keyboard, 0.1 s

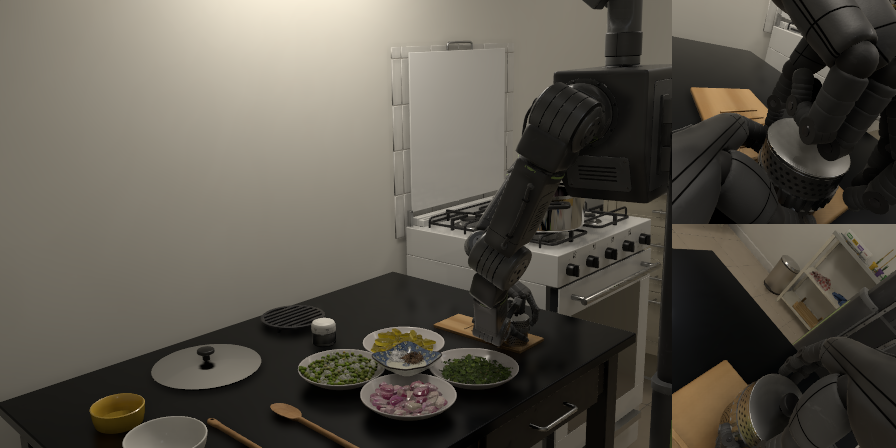R 420 653 1703, 0 100 0, 81 0 -58, 67, tips 13 0 105, 20 79 105, 5 79 106, -8 34 55, -18 33 50. L 416 697 1705, 75 54 39, 46 0 -89, 49, tips 12 -7 105, 19 -67 105, 5 -68 105, -9 -36 47, -18 -35 42. Base. Camera 728, -1 23 97, 100 4 0

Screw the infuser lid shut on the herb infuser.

R> x7 thumb 0 2 0 index 0 -2 0 middle 0 -3 0 L> x15
